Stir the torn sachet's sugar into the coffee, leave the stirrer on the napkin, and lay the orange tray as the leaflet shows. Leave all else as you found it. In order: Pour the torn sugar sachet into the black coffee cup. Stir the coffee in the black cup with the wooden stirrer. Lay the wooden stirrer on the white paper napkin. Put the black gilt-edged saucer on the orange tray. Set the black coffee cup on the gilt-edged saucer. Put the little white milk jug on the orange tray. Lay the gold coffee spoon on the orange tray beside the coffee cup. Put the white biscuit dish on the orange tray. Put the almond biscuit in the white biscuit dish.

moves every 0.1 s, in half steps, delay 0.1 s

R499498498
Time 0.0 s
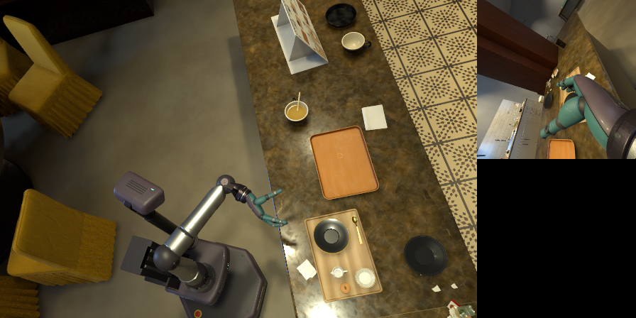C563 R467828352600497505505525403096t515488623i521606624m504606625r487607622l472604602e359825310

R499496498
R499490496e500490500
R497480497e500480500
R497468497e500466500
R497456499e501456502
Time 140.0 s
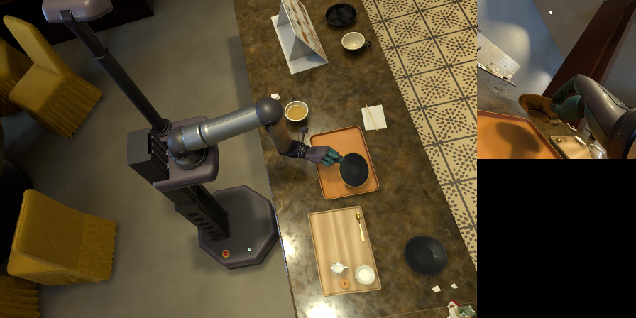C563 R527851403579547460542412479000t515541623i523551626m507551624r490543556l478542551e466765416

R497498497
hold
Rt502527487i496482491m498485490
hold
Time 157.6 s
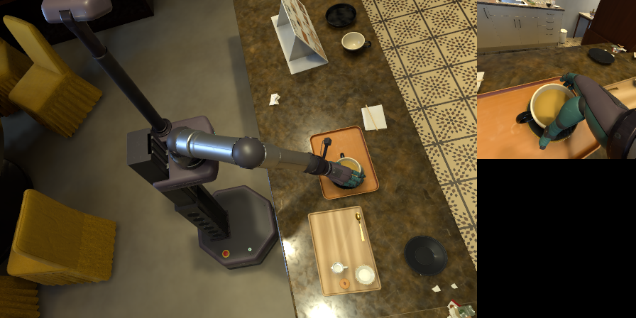C563 R534866399525589539584500445096t515475617i521621615m504615620r487615617l473607600e452748372

Rt503502500
Rt503500500
Rt502500500
Rl499504497
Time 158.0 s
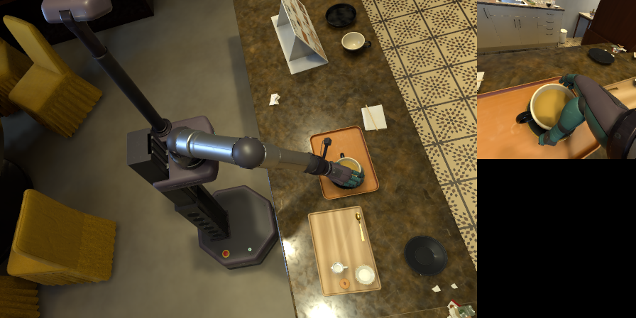C563 R534866399525589539584500445096t518478617i521615619m504616620r487616616l473608599e452748372

Rt499500500
hold
R498496501t499500500l499503498
R498486501t499500500
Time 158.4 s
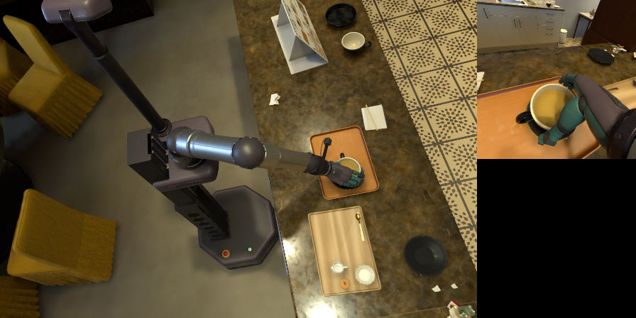C563 R534866399525589539584500445096t517479617i521615619m504616620r487616616l472610598e452748372

R498472501t499500500
R498450501t499500500
R496434500t499500500
R497430499
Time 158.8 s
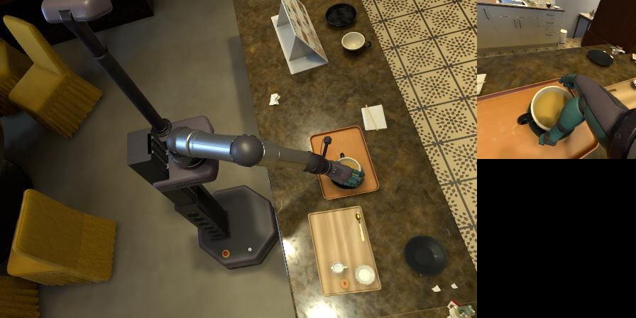C563 R534862399525589539584500445096t516479618i521615619m504616620r487616616l472613596e450745373

R496440500
R498460501
hold
hold
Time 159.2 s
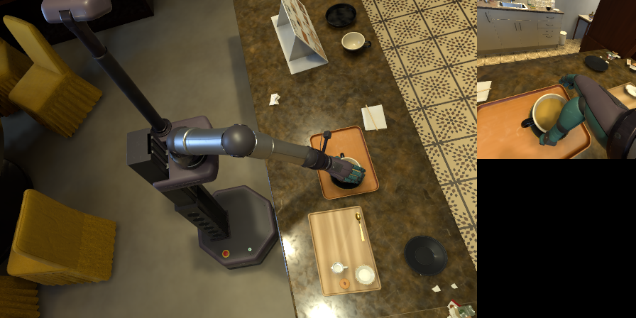C563 R533852399525589539584500445096t515479618i521615619m504616620r487616616l472613596e446736377

hold
hold
hold
Rt500500501i500499501m500500501r500499500
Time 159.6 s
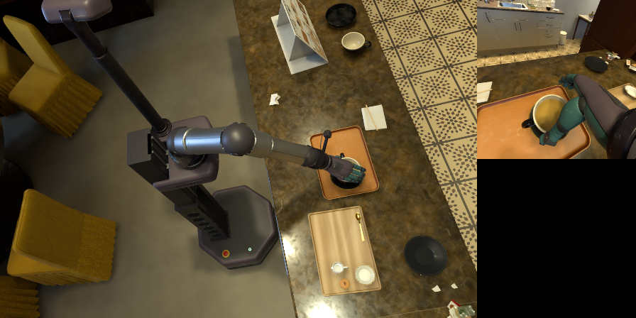C563 R534851399525589539584500445096t515479618i521615619m504616620r487616616l472613596e446736377

Rt500503502i501496503m501497502r500480504l501494504
Rt500508505i502492505m502494504r501445494l503464511
Rt500508504i502491504m502492504r502431465l506434494
Rt500506503i501494503r503451449l506437464
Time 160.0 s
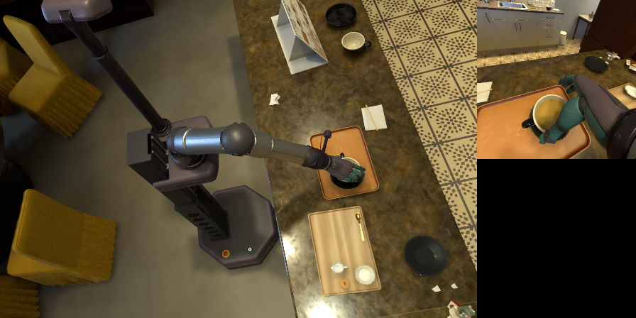C563 R534851399525589539584500445096t515483621i523610622m505611623r488573616l474587607e446736377

Rm501496502r502481463l505466457
Rr501497486l501494471
Rl500500491
R497496499t500505501i500496501m500495500r500501495l500501495
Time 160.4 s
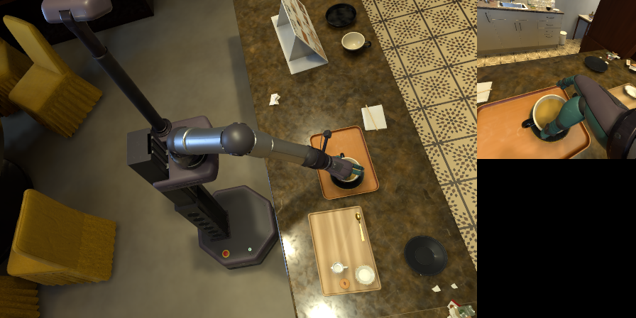C563 R534851399525589539584500445096t515488623i523606624m506606625r490540571l479539563e446736377

R497486493502508499500t500512501i500488501m500488500
R498474484503518497500t500513501i500487501m500488500
R497468469506534493500t500513500i501489500m500488500
R495468457508548493500t500512500i501489500m500488500
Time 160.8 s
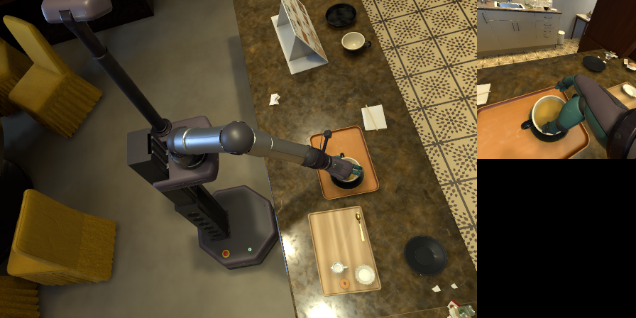C563 R534850398527588538581500442081t515499624i523594626m506596625r490541566l479539559e445734378

R491476443509558490500t500505500i500499500m500498500e494482530
R489480438508560488500t501516499i499493500m500493499r500500498l500500499e497488527
R484486429506562487500t500502500i499500500m500499500r500499500l501500500e500494517
R481486422504562488500t501512499i500493499m500492499r500500499l500500499e503496514
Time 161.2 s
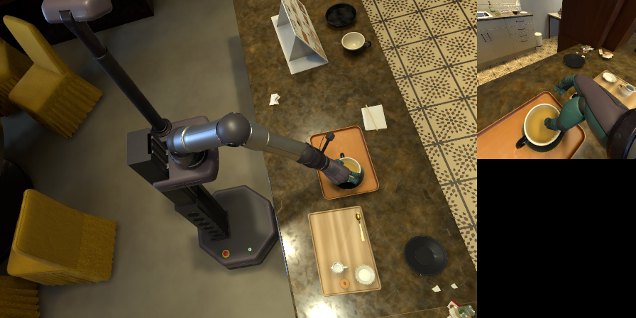C563 R533845389543585532560500420061t515511624i524587626m506587625r490541565l479539559e444730383

R472492408501562487500t500495500i501499499m500499500r500500501l500500501
R465498396501562487500i501499500
R456504382499560485500
R449506372496560484500
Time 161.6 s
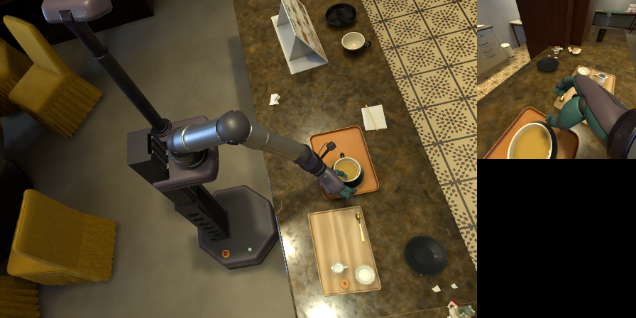C563 R530843373558580515527498404054t515513624i524582625m506582625r490540566l478539559e444730384

R442512364494558485500
R438516363495558487500
R435520362497558486500
R437522366497560486500
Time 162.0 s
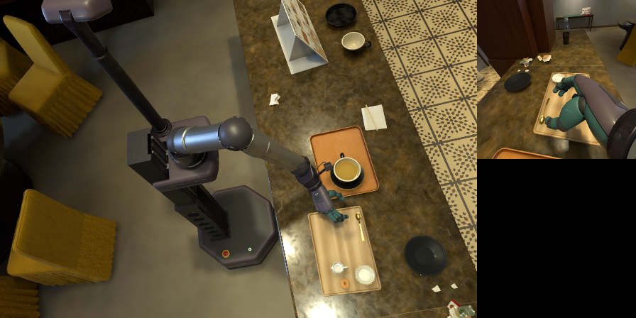C563 R522845349566574491491496400057t515511624i524583626m506583625r490540566l478539560e445733380

R438526369497560486500
R441528377500558487500
R448532391500552487500
R455536408500546489500
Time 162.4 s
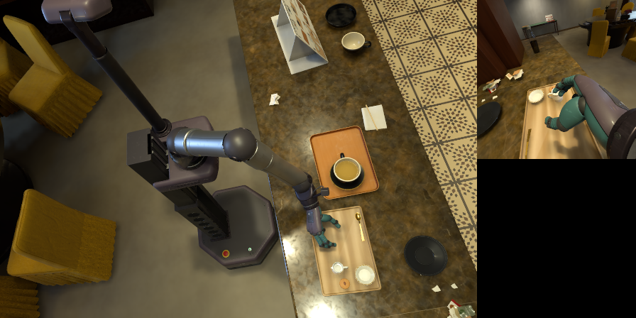C563 R512849326565569467457497410057t515511624i524583626m506583625r490540566l478539560e447740374

R466540434499534492500
R477542455498524494500
R485530476499514496500
hold
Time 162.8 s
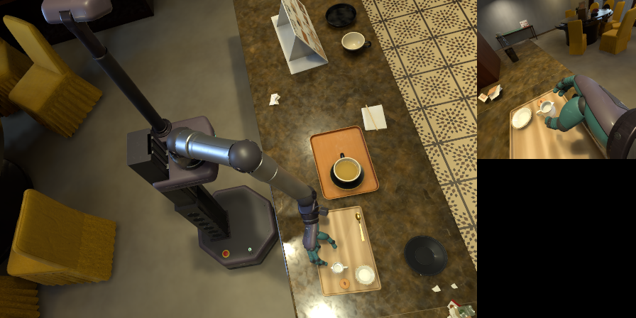C563 R506856311559565453438500422057t515511624i524583626m506583625r490540566l478539560e449748368

hold
hold
hold
R514510491
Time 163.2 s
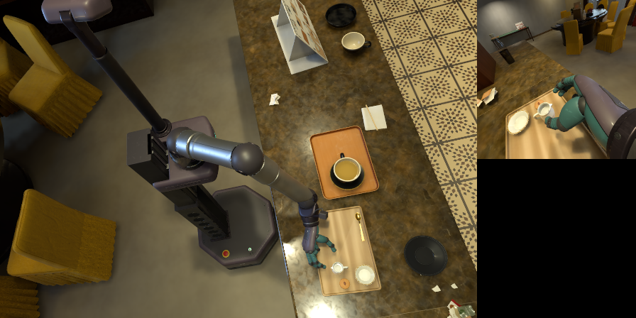C563 R505858310558565451435500424057t515511624i524583626m506583625r490540566l478539560e450750368

R526524479
R536540470500502500500
R536550470
R526558477
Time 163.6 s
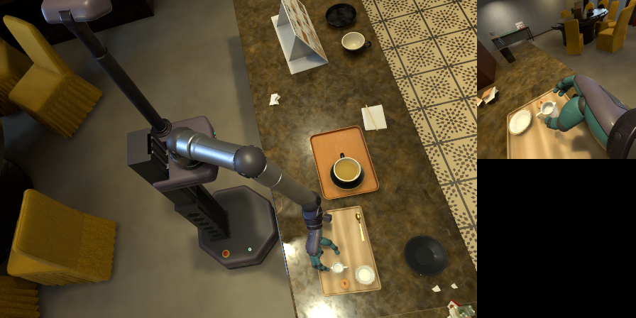C563 R509863306558565450435500424057t515511624i524583626m506583625r490540566l478539560e453758366

R515560488
R505550496
R500536500
R498518501
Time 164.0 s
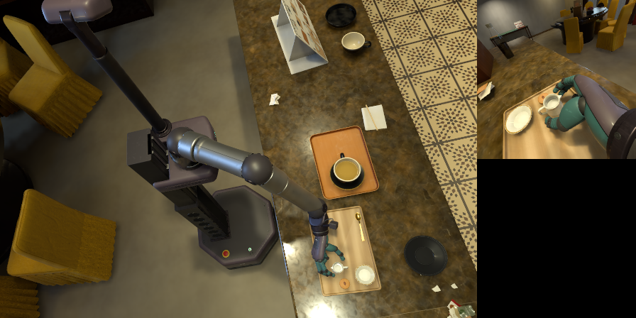C563 R512872304558565450435500424057t515511624i524583626m506583625r490540566l478539560e455766365

hold
hold
hold
Rt500506501i500495500m500495501
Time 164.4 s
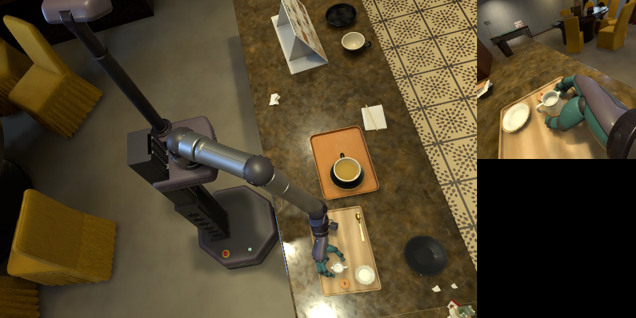C563 R512874304558565450435500424057t515511624i524583626m506583625r490540566l478539560e455768365

hold
Rt500505500i500495500m500495500
Rt500504500i500495500m500494500
Rt500504500i500494500m500494500
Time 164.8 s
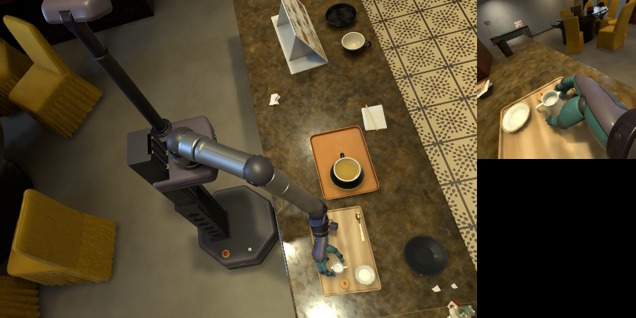C563 R512874304558565450435500424047t515516625i524578626m506578626r490540566l478539560e455768365

Rt500504500i500494500m500495500
Rt500505500i500494500m500494500
Rt500500499i500499500m500497500
Rt500506499i499497499m500498499
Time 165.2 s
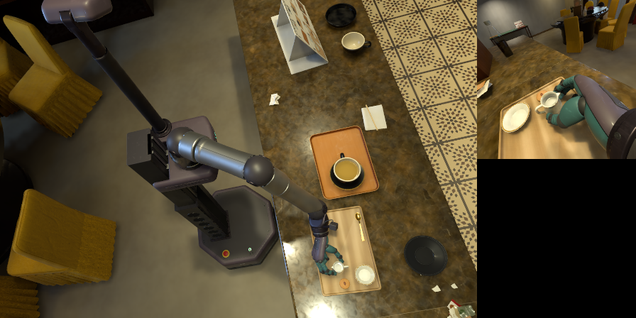C563 R512874304558565450435500424038t515519625i524572626m506572626r490540566l478539560e455768365

Rt500512498i499495499m500496498r500500497l501500497
Rt501516497i499493498m500494497
Rr500500497
Rt501515497i499492498m500493498r500500497l501500498
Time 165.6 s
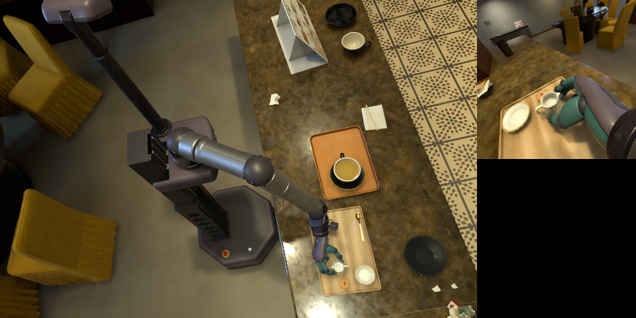C563 R512874304558565450435500424036t515520624i524572625m506571625r490540564l479539557e455768365

Rl501500498
Rr500500497l500500498
Rr500500497l500500498
hold
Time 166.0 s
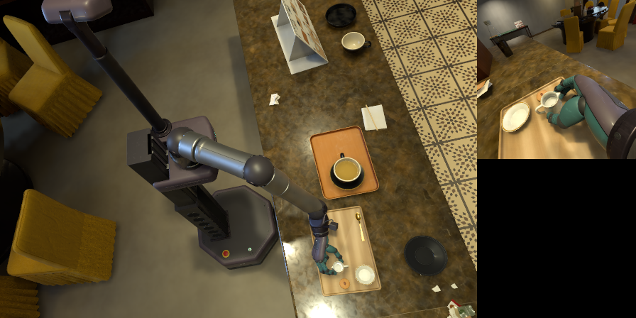C563 R512874304558565450435500424035t515521624i524571625m506571625r490540561l479539555e455768365

Rr500501497l500501498
hold
hold
Rr499501499l500501499
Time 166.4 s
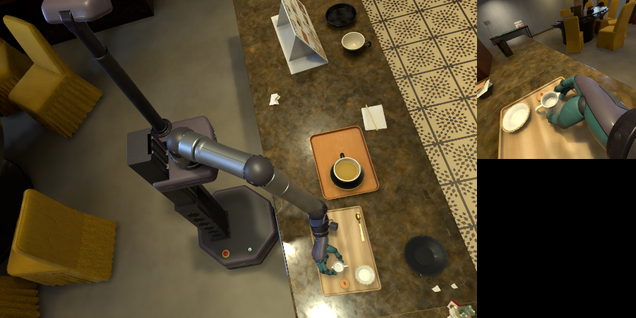C563 R512874304558565450435500424035t515521624i524571625m506571625r490541557l479540552e455768365

hold
hold
R498482501t502515497r500502499l500501499
R497464503
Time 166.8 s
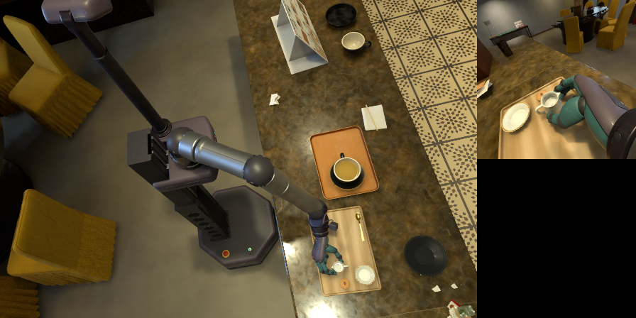C563 R512874304558565450435500424035t515521624i524571625m506571625r490542557l478541551e455768365

R494446517500494500500e485448501
R487442539500486500500
R479444570500474500500
R474450595500464500500
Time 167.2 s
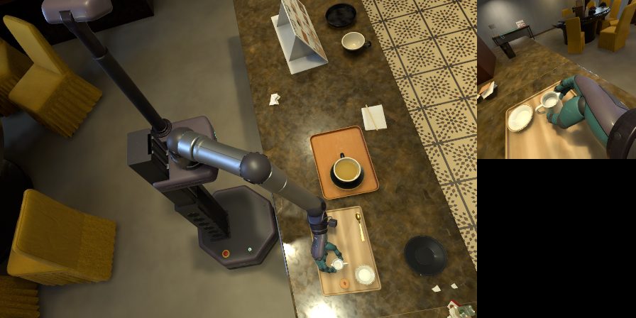C563 R511866308560565453438500421035t515521624i524572625m506571625r490543556l478542551e453757366

R470458618500456500500
R466466630500450500500
R466470637500448500500e481442529
R467474639500448500500
